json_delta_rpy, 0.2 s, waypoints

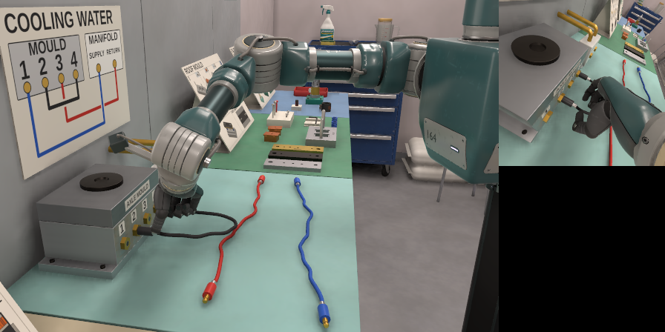R 602 -50 63, 29 -6 -95, -21 -98 0, 14, tips 17 27 107, 17 68 108, 6 43 74, -10 40 65, -21 39 59. Base. Camera 532 715 456, -12 -93 -34, -99 12 0

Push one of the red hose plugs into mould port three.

{"arm": {"position": {"x": -13.6, "y": 16.3, "z": 7.4}, "rotation": {"roll": 0.0, "pitch": -0.6, "yaw": 12.6}, "thumb": {"thumb_x": 0.0, "thumb_y": -0.5, "thumb_z": -0.3}, "index": {"index_x": 0.1, "index_y": -1.1, "index_z": 0.0}, "middle": {"middle_x": 0.0, "middle_y": 0.3, "middle_z": 0.1}, "ring": {"ring_x": 0.0, "ring_y": 0.0, "ring_z": 0.1}, "little": {"little_x": 0.4, "little_y": 0.1, "little_z": -0.1}}, "base": {"forward": 0.1, "left": 0.0, "turn_left": 0.0}}
